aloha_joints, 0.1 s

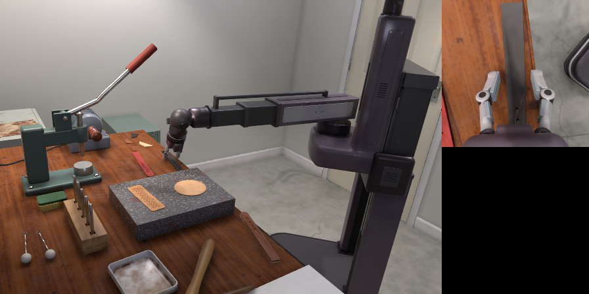R joints -38 112 112 -26 -90 90, 657 366 16, 27 -35 -90, -79 -62 0, 38. Torso joints 591. Camera 244 1585 589, 17 -91 -38, -98 -21 7
[-0.664, 0.112, 0.112, -0.458, -1.570, 1.569, 0.54, 0.591]

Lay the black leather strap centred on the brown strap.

[-0.661, 0.112, 0.112, -0.444, -1.571, 1.565, 0.54, 0.591]
